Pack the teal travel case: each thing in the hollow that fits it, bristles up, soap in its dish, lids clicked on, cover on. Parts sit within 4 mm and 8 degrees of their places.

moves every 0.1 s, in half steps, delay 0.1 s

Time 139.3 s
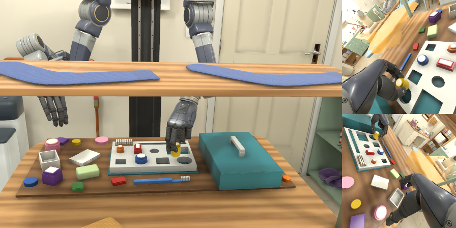C521 R412594497500600500567500426096t515488623i521606624m504606625r487607622l472604602e400588575 L506609484500600500539500592022t515474624i524437626m506436626r490460559l479460554e545586573

L432506563
L446510551r500499498l500499498
L463514536
L482510519
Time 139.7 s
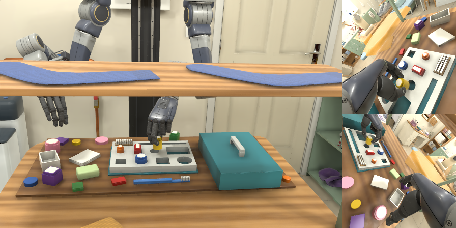C521 R412594497500600500567500426096t515488623i521606624m504606625r487607622l472604602e400588575 L493611496500600500539500592022t515474624i524437626m506436626r490459557l478459552e540590581

Lr499499499
hold
hold
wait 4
L502506502
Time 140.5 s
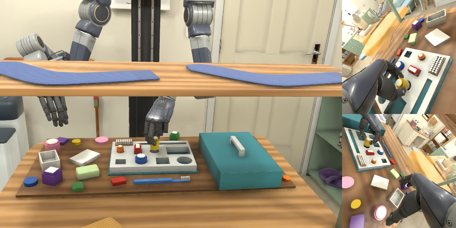C521 R412594497500600500567500426096t515488623i521606624m504606625r487607622l472604602e400588575 L491612498500600500539500592022t515474624i524437626m506436626r490458556l478458551e539591583

L502514502498500502500
L502522502
L502524502
L502514502
